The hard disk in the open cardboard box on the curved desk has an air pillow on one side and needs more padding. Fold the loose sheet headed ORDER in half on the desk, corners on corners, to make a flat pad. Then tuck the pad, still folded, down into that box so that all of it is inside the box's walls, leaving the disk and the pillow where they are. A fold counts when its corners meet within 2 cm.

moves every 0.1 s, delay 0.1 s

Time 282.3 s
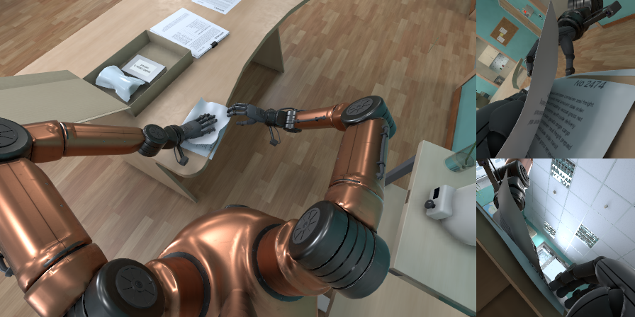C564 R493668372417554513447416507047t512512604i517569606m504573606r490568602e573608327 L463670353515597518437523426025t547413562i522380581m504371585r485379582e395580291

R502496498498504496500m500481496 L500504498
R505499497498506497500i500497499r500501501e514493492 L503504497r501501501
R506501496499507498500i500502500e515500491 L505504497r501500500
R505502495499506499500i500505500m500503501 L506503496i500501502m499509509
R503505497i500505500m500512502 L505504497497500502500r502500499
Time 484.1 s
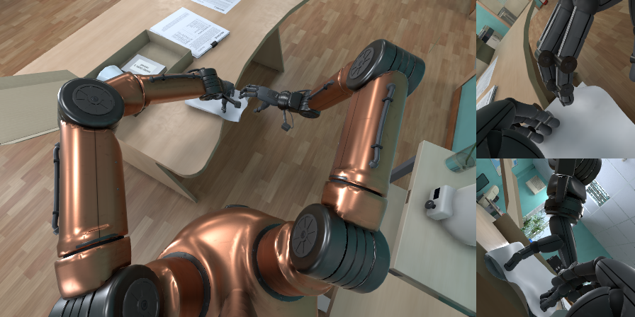C564 R506657381437574524431433527066t512500605i517578605m503579605r490580602e564574329 L487660385500600501469501405068t513501604i517421605m503420605r489421602e431580310

R496498490 Lm500501500
Lt500501501
R500500499
Lm501501500
hold
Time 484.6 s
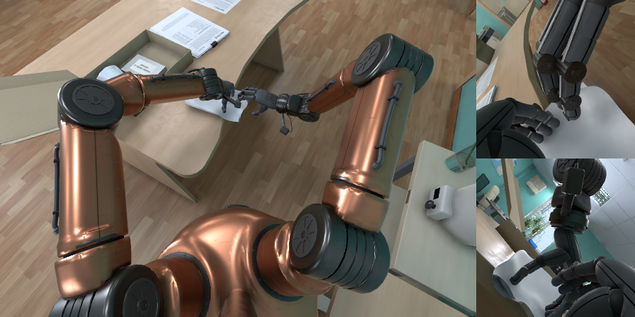C564 R504655376437574524431433527066t512500605i517578605m503579605r490580602e564571328 L487660385500600501469501405067t513501605i517421605m503421605r489421602e431580310

hold
Lt500500499
hold
hold
Lt500499500
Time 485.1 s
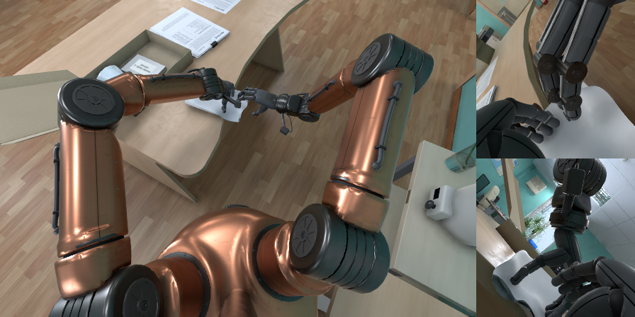C564 R504655376437574524431433527066t512500605i517578605m503579605r490580602e564571328 L487660385500600501469501405067t513501604i517421605m504421605r489421602e431580310

hold
R499500499
R498504497501500501500 Lm499501500
R497508495501500502500
R497511495501500503500 Lt500498500
R497512496501500503500 Lt500498501
R498512498501500502500
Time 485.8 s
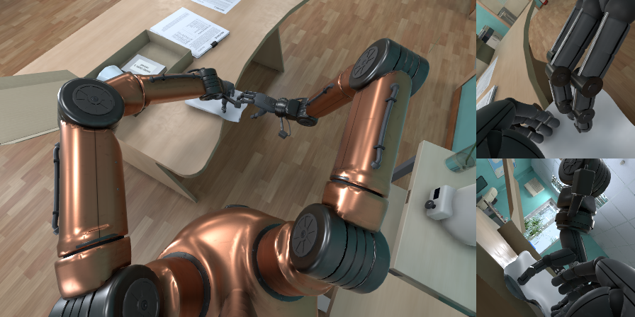C564 R503658374435572524433431526066t512500605i517578605m503579605r490580602e565575329 L487660385500600501469501405067t512501604i517421605m503421605r489421602e431580310

R499512500
R499513501501500501500
R499511501501500502500
R499506500 Lm501500501
R500501500 Lt501498500
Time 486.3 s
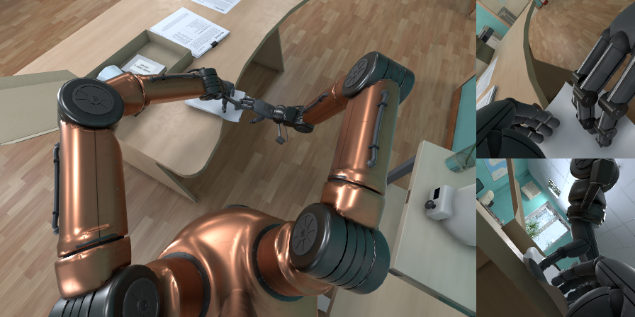C564 R502665374433570526435428525066t512500605i517578605m503579605r490580602e565583331 L487660385500600501469501405066t512500605i517421605m503421605r489421602e431580310

hold
hold
Lm500501500
hold
R501500504 Lm500501499
R502501509 Lt500497500
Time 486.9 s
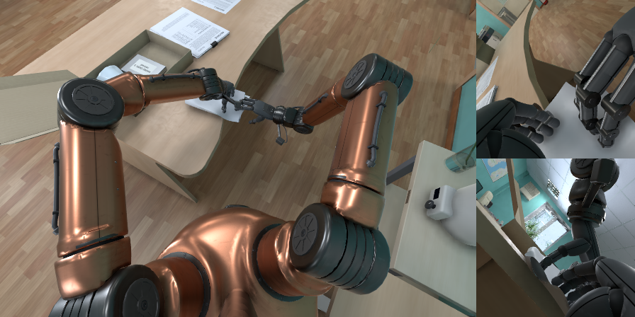C564 R502665374433569526435428525066t512500605i517578605m503579605r490580602e565583331 L487660385500600501469501405066t513500605i517421605m504421606r489421602e431580310

R503502513 Lm500500499
R503501515
R504501514
R505502512
R506502511500500501500
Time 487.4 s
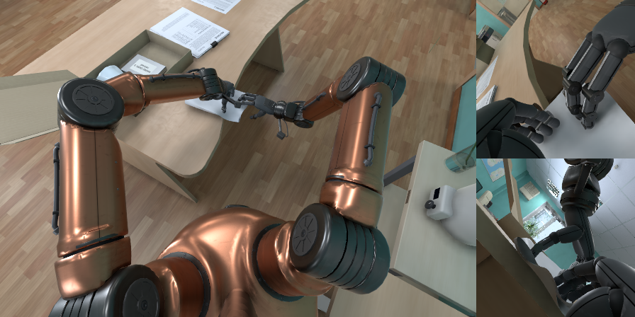C564 R504666380433569525435428525066t512500605i517578605m503579605r490580602e564586332 L487660385500600501469501405066t513500604i517421605m504421605r489421602e431580310

R506502510501500502500 Lm500500501
R506504508
R506504507501500501500
R504505505501500502500
R502507503501500503500
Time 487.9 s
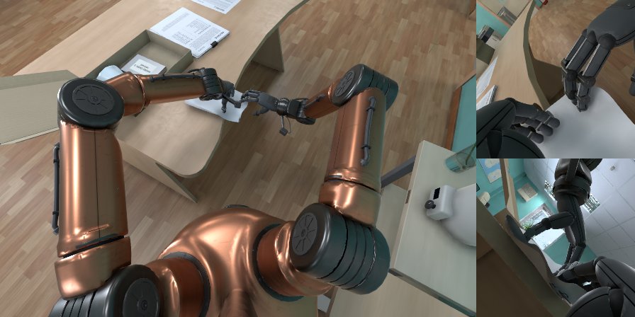C564 R507668386431568526437426524066t512500605i517578605m503579605r490580602e563591332 L487660385500600501469501405066t513500604i517421605m504421605r489421602e431580310

R500507502
R499507501501500502500
R498507501501500502500
R497507501501501502500 Lm499500500
R497505501501501502500
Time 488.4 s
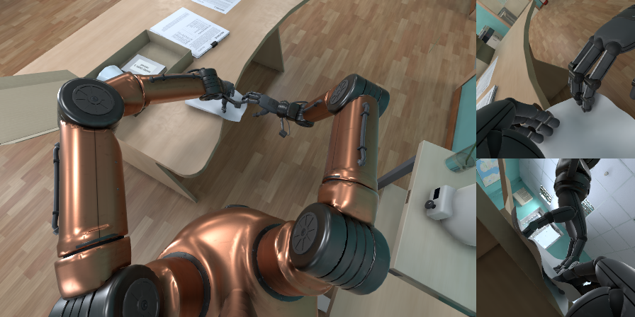C564 R507671387428564527440423523066t512500605i517579605m503579605r490580602e563597332 L487660385500600501469501405066t513500604i517421605m504422605r489421602e431580310

R497505501500500502500
R497505501500500502500 Lt500497501
R496504501501500502500 L499503499500499500500
R496504501501500502500
R496504502501500502500i501499501 Lm501500500
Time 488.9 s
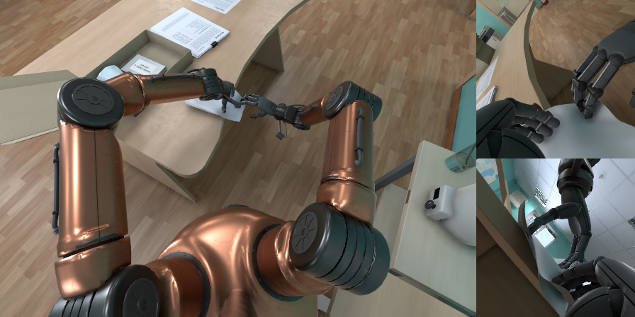C564 R505674387426561528443421522066t512500605i517579605m503579605r490580602e562602332 L487660385500600502469502405066t512500605i517421605m503422605r489421602e431579310

R496504502501500502500 L500503500m501500500
R496504502501500502500
R497503501
Lt501498500
Ri499497500
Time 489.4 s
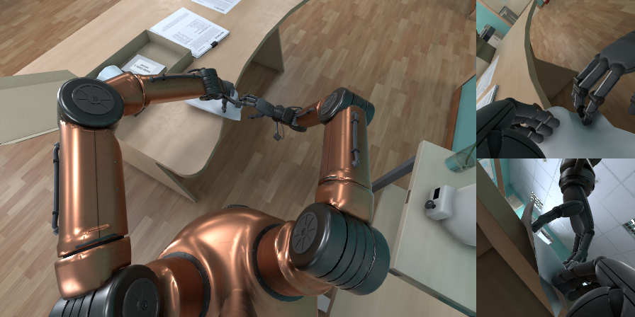C564 R503676388423557529447418521067t512500605i518580606m503579605r490580602e561607332 L487660385500600502470502405065t512499605i517421605m503421605r489421602e431579310

hold
Ri499497500
Ri500498500
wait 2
Ri500499500 Lt501499500
L499503500
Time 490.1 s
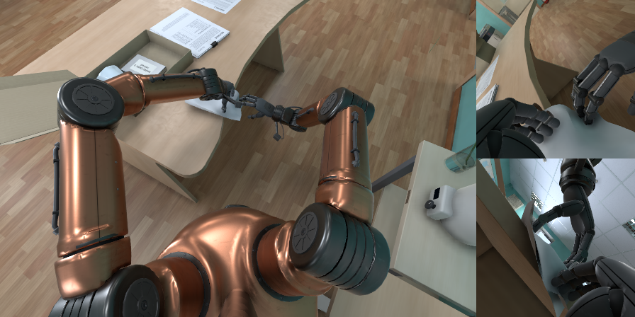C564 R503676388424557529446418521066t512500605i517578605m503579605r490580602e561607332 L487660385500600501470501405066t512499605i517421605m503421605r489421602e431579310

R500499500500500501500 L498503500t502499500
R500499501i501500500 L496503501m500499500
R500498501500500501500 L495503501
R499498500501500501500 L495503501
R500498500501500501500i500501500 L495503501t498499500
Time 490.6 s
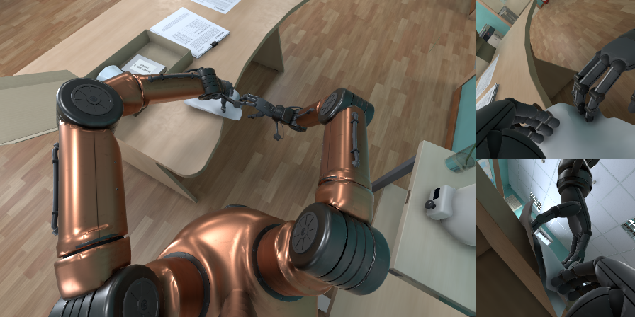C564 R503675388423556529447417521066t512500605i518577605m503579605r490580602e561607332 L486660386500600501470501405066t515500604i517421605m504421605r489421602e430580310

R500498501500500502500 L494503502
R500498501 L493503502t496499500
R500498500501500501500 L493503502t494499500
R500498500501500501500 L493503502t493498500
L494503502t493498500
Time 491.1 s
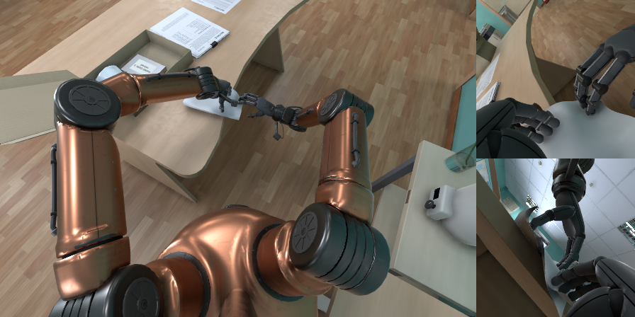C564 R503674388421554530450416519066t512500605i518578605m503579605r490580602e561608332 L484660386501600501470501405066t516500604i517421605m504421605r489421602e429580310

R500499501500500501500 L494503502
R499500499i499500500 L494503502t494499500
R498500495 L495503501m500501500
R497500492
R496500491i500499500 Lm499501500
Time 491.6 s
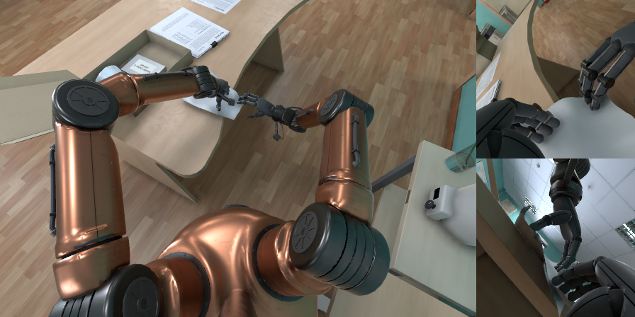C564 R503674387421553530451415519067t512500605i517579605m503579605r490580602e561608332 L482660387501600501470501405066t512500604i517421605m504421605r489421602e429580310

R496500490 Lt498499500
R496500490 Lt499498500
R496500491i501499501 Lt500498500
R495500491
R495500490 Lt501498501
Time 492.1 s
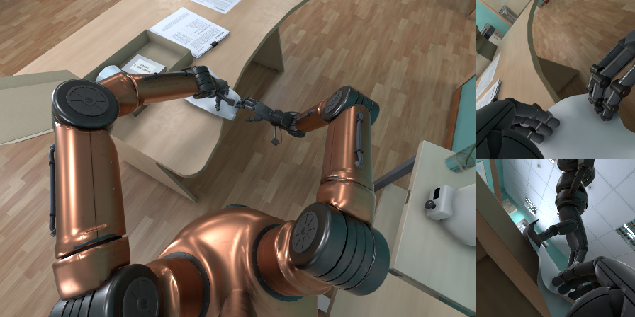C564 R501674382421553530451415519066t512500605i517579605m503579605r490580602e563605332 L482660387500600501470501405066t510500604i517421605m503421605r489421602e428580310

R496500490 Lt502498501m500500501
R496500492
Ri502500499 Lt503497500
Lt503497500
Lt504497500
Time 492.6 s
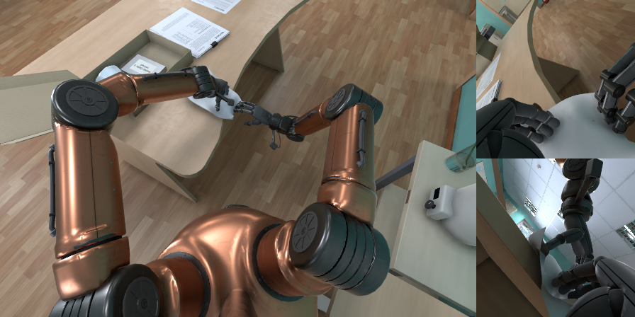C564 R499674378421553531451415519066t512500605i516578606m503579605r490580602e563604332 L482660387500600501470501405067t510501604i517421605m504422606r489421602e428580310

Ri502501500
Lt504496501m499499500
Lt504496501
Ri502501500 L500503500500500500500t505496501
Lt505496501
hold
R499500499 Lt505495501m500499499
R502498498 Lt506495501
R505496497
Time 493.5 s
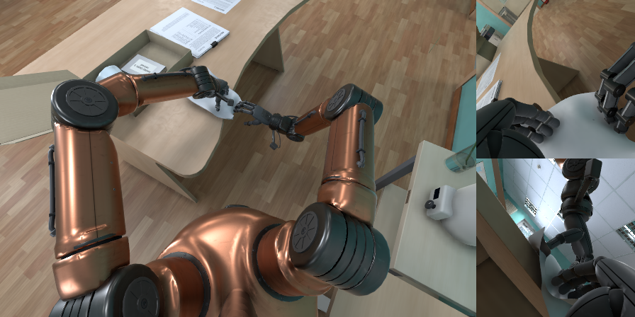C564 R499674378421553530451415519066t512500605i518578605m503579605r490580602e564604332 L481660387500600502469502405067t511501604i517421605m503422605r489421602e428580310

R507493497500500498500
R507489497499500498500
R505486497499500497500i499500500 Lm499500501
R504484496499500497500 Lm500500501
R504482494499499498500 Lt503496500
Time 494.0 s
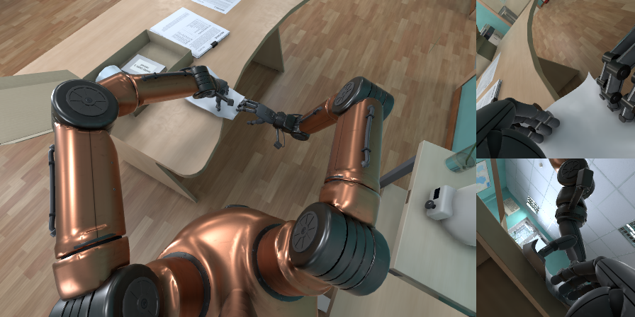C564 R503669376422555530448417520066t512500605i519579605m503579605r490580602e566597331 L481660387500600501469501405066t514500605i517421605m503420605r489421602e428580310

R504480491500500499500i499500500 Lt502496500m500501500
R505479488501502501500e512479493 Lm500501500
R508481485501505503500e516485491
R511486482503510506500 Lt501497500
R513489480505514508500 Lm501502500
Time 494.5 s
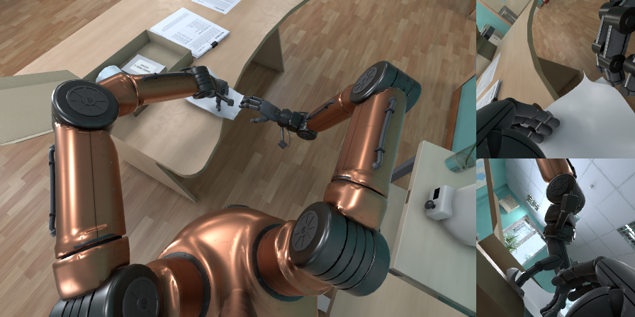C564 R506659371424555533449417522066t512500605i518579605m503579605r490580602e571585328 L482660387500600501470501405066t514499604i517421605m503421605r489421602e428580310

R513490481505514509500 Lt500497501
R511492484504512508500
R506496491502507504500 Lt500497501
R502499497 Lt500497500m500501500
hold
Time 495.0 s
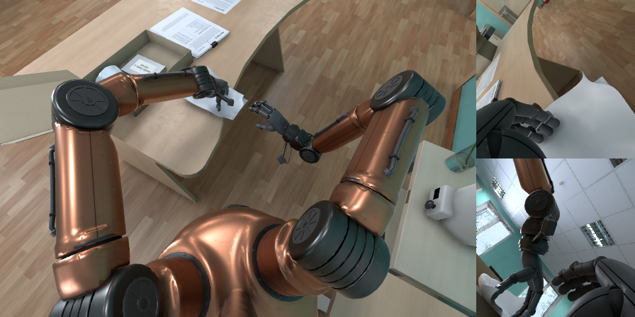C564 R511654363427543553465410525066t512500605i518579605m503579605r490580602e581587323 L482660387500600501470501405065t514499605i517421605m504422605r489421602e428580310

Lt499497500
hold
hold
L498503500500503500500t499498500
L495503501500507500500
L493503501501510500500m499500500
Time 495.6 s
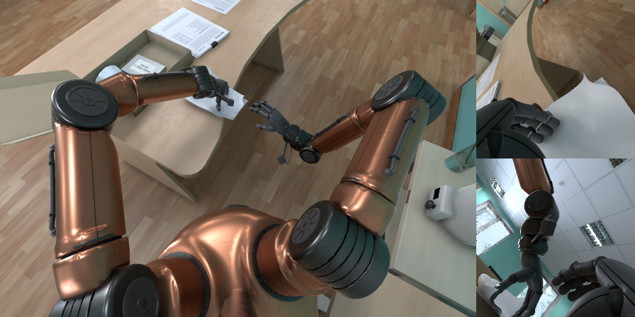C564 R511654363427543553465410525066t512500605i518579605m503579605r490580602e581587323 L482660387501600501468501405065t514499604i517421605m504422605r489421602e428580310

L493503501501511500500t498498500
L492503501500511501500
L493503502500511500500t497499501
L493503502500511500500
L493503501500511500500t496499500
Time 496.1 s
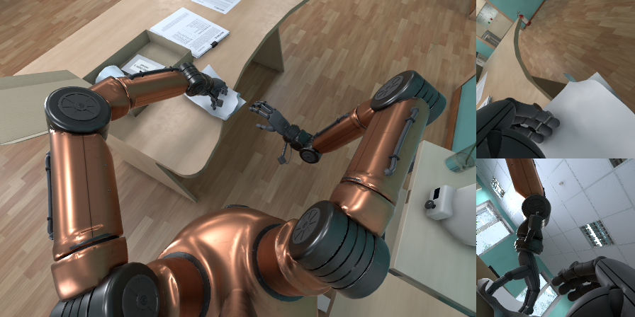C564 R511654363427543553465410525066t512500605i518579605m503579605r490580602e581587323 L479660388500600501452501412065t514499604i517421605m503421605r489421602e423584309

L494503501500511500500m501500500
L494503501501511500500
L495503501501511500500
L495503501500511500500t498500500
L496503501500511500500
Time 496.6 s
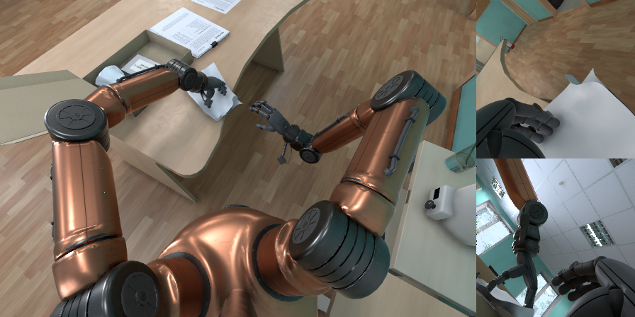C564 R511654363427543553465410525066t512500605i518579605m503579605r490580602e581587323 L476660389501600501435502424065t512499605i517421605m504421605r489421602e420591308

L496503501500511500500
L496503501500511500500
L497503501500511500500
L498503501500508500500
Lt499499500m500499500
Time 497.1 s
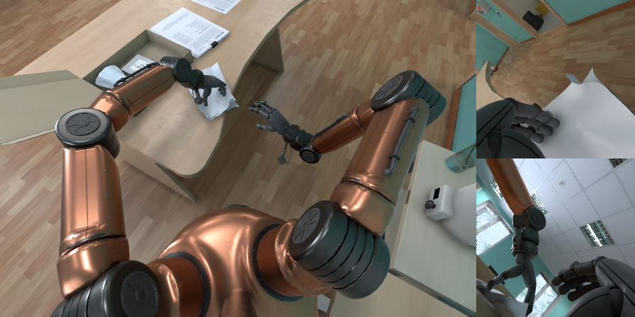C564 R511654363427543553465410525066t512500605i518579605m503579605r490580602e581587323 L475660389501600501421501438066t512500605i517421605m504422605r489421602e421598309

hold
Lt499499500
hold
R497498504498498497500
R493496510495494492500
R491495514494491488500 Lt500499500m499499501
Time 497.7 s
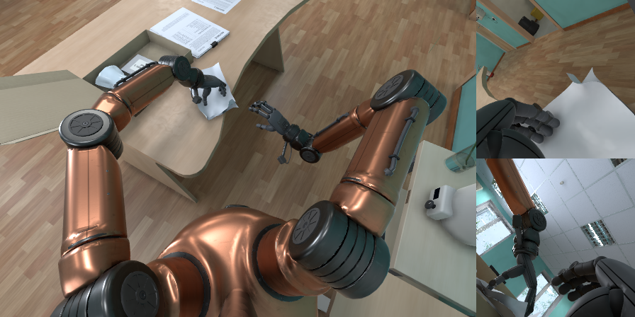C564 R511653363427545552464411526066t512500605i518579605m503579605r490580602e580585323 L475660390501600501420501441066t512500604i517421605m504422605r489421602e422599309

R490494516493490487500
R489494516492490487500
R490494516492490486500 Lm500498500
R488494516493492486500 L499503499
R485496515494494487500
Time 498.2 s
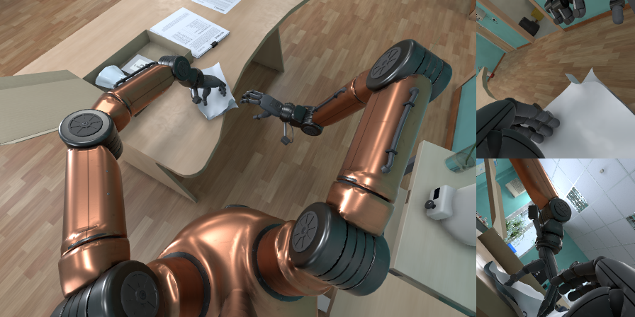C564 R506651371433567531439426528066t512500605i518579605m503579605r490580602e570571325 L475660390501600501420501441066t512500604i517421605m503422606r489421602e422599309

R483498513494496488500
R483499511495499489500
R482500510496500490500 Lt501500500
R483502509497500491500
R488506506498500493500
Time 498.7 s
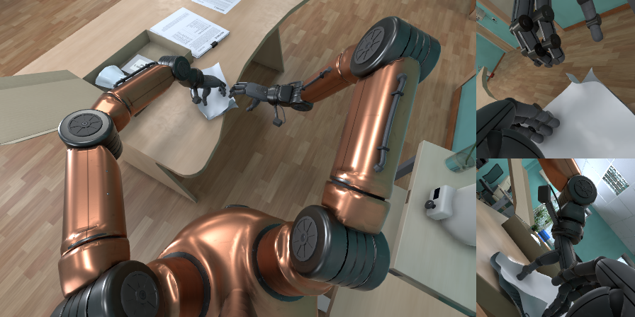C564 R497651378448583519423444530066t512500605i518579605m503579605r490580602e559563327 L474660389501600501420501441066t512500604i517421605m503421605r489421602e421599309

R494510503
R498512501
R499513501
R501513500
R503512500500500501500 Lt501500501
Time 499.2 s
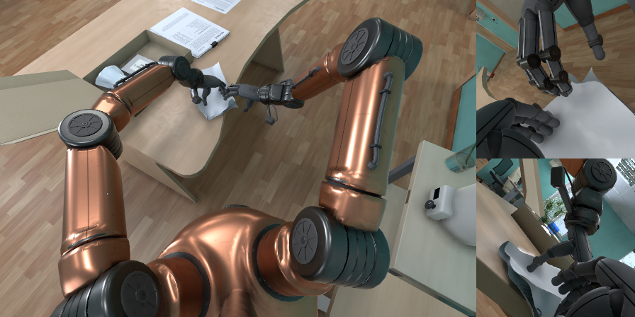C564 R494657379453586518419450531066t512500605i518579605m503579605r490580602e555565329 L474660389501600501419501441066t512500604i517421605m503421605r489421602e421599309

R506510499501500502500 Lm499500500
R508507497501500503500
R509505497502500504500
R509506497502500506500
R508507497502500507500
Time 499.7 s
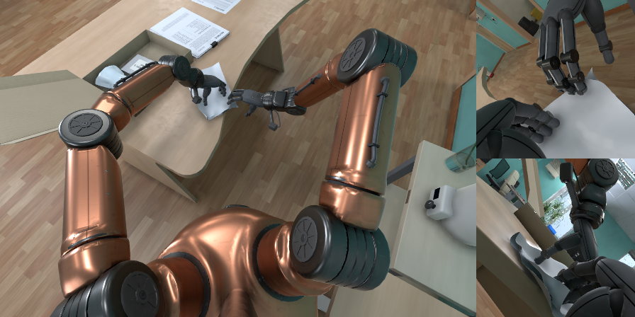C564 R497661378449584519422446530066t512500605i518579605m503579605r490580602e558571330 L475660389501600501419501441066t512500605i517421605m503421605r489421602e422598309

R508507497503500507500 Lt501501499m501500500
R507508497503500507500
R506508498503500507500
R504506499502500505500 Lt502500500
hold
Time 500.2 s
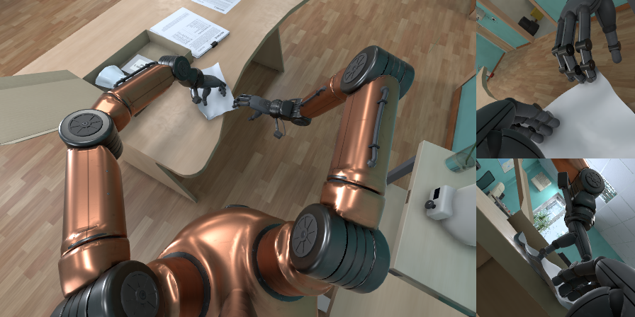C564 R501665377439575523430434527066t512500605i518579605m503579605r490580602e563580331 L474660389501600501420501441066t512500604i517421605m503421605r489421602e422599309

hold
hold
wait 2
R501503500501500503500
R502506499502500505500
R501508499502500505500
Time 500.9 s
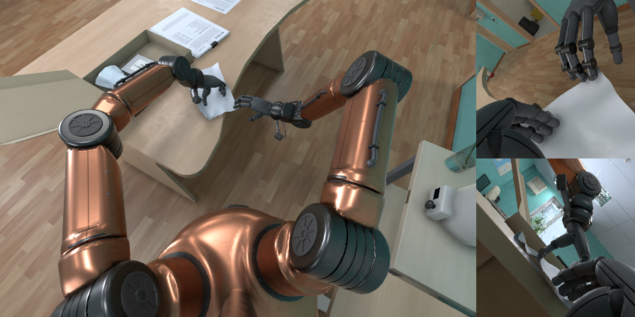C564 R502666377436573524432432526066t512500605i518579605m503579605r490580602e564583331 L474660390501600501419501441066t513500604i517421605m504421605r489421602e422599309

R500508500502500505500
R500508500502500506500
R500507500502500505500 Lm499500501
R499506500502500504500
R498506500502500504500 Lt501500500
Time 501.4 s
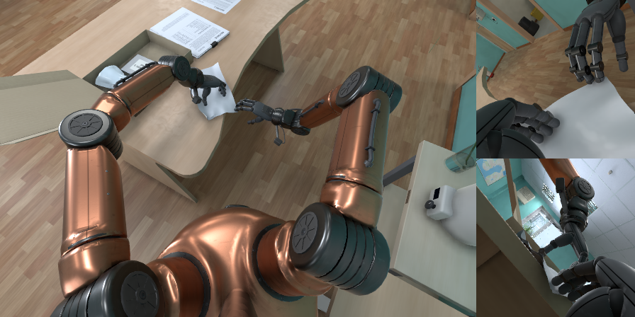C564 R502670377430566526439425524066t512500605i518579605m503579605r490580602e566592331 L474660389501600501419501441066t513500604i517421605m504421605r489421602e422599309

R498506501501500503500
R498506501501500503500
R497505501501500503500
R497505501501500502500 L499503500500500500500
R497504501501500502500
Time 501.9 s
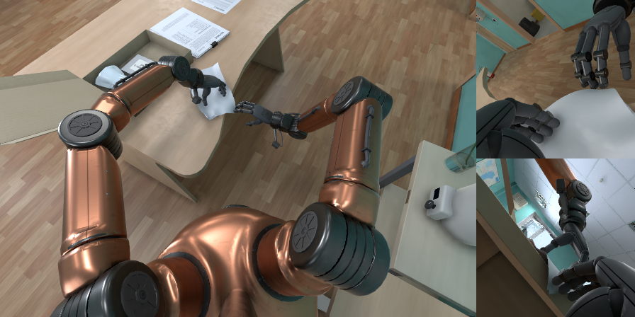C564 R500673377425560528444420521067t512500605i518580605m503579605r490580602e565598332 L475660389501600501419502441066t513500604i517421605m503421606r489421602e421599309

R497504501500500502500i500498501 Lt500501501
R498503501500500501500 Lm500500499
hold
Ri501496501
Lt499502499
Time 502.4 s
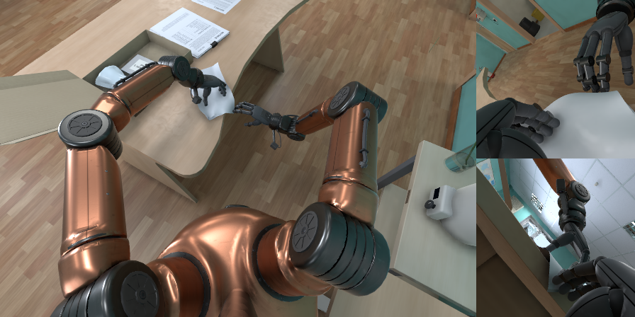C564 R499674378423557529447418520067t512500605i517581605m503579605r490580602e565602332 L475660390501600501420502441065t514499605i517421605m503421605r489421602e421599309

Ri500495500 Lt498502499
Ri500495500
Lt498502499m500500501
hold
R502499498i500495501 Lt497502499
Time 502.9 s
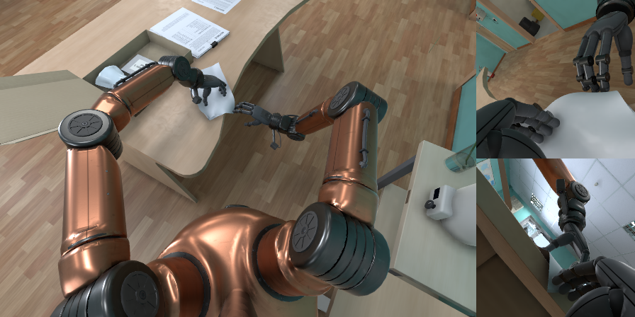C564 R499674378423557529447418520067t512500605i518580605m503579605r490580602e565602332 L475660390501600501420501441066t514500605i518421605m503421605r489421602e421599309

R505498497
R507495497
R507491496499500499500i500501500
R507487496499500497500i500503499
R506485496499500497500
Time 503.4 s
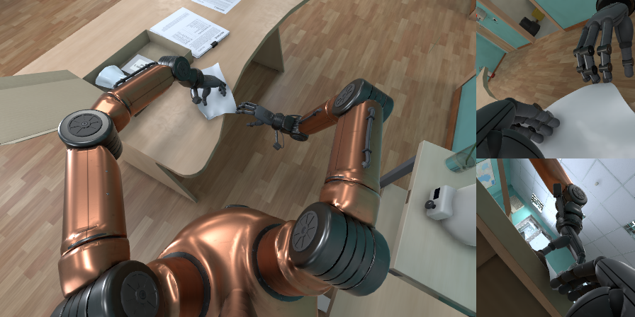C564 R502672376424558529446418521065t512500605i518575606m503579605r490580602e567598331 L474660390501600501420502441067t512501604i517421605m504421605r489421602e421599309

R506484496499501497500 Lt499500500m499500500
R506483494499503498500i500501500
R506480492500505499500 Lt500500501
R506479490500507500500
R506480490500508500500
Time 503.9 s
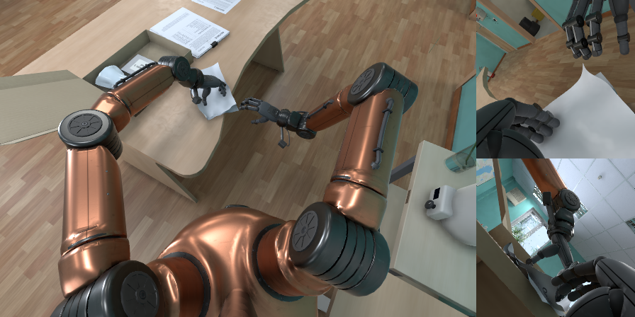C564 R506663373428562531444421525066t512500605i518579605m503579605r490580602e571586329 L475660390501600501420502441067t512501604i517421605m503421605r489421602e421599309

R505483491500507500500 L499503499
R503490495
hold
Lt501500500
hold
